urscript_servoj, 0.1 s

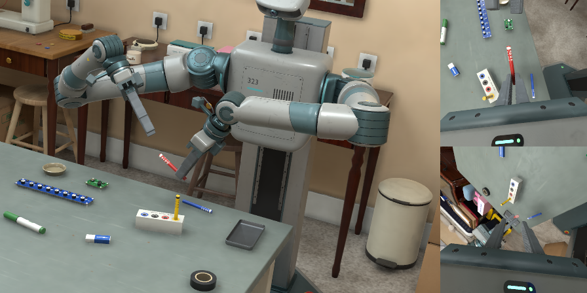R joints 46 64 -14 132 108 -83 122, 463 -245 226, 24 66 -71, -80 -27 -53, 42. L joints 100 17 -95 109 -75 56 -8, 481 -131 133, -12 -49 -86, -99 13 6, 9. Torso joints 560. Camera 2142 476 931, -89 -27 -37, -33 94 11
servoj([0.7980, 1.1194, -0.2415, 2.2975, 1.8773, -1.4556, 2.1311]) # right
rq_move(172) # right
servoj([1.7374, 0.2976, -1.6544, 1.9048, -1.3046, 0.9709, -0.1380]) # left
rq_move(237) # left
set_torso([0.560])

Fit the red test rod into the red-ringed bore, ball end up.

servoj([0.9257, 1.0046, -0.3548, 2.3003, 1.7958, -1.4839, 2.2390]) # right
servoj([1.6326, 0.3886, -1.5412, 1.8393, -1.1829, 0.9840, -0.4719]) # left
rq_move(255) # left
